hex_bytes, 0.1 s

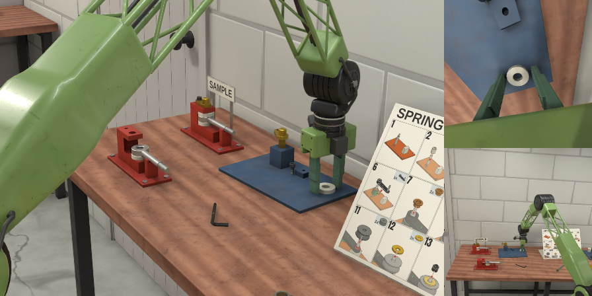R 219 654 1438, 0 100 0, 86 0 51, 50. Base. Camera 666, 0 36 93, 100 0 0

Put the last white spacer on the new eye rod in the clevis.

800800800800800800AE8800800800
